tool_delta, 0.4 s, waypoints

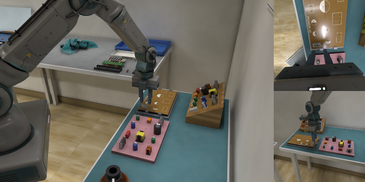R 31 542 871, 1 100 0, 94 0 -34, 28. Camera 616, -1 49 87, 100 2 0

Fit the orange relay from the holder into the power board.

R427540505500500500500
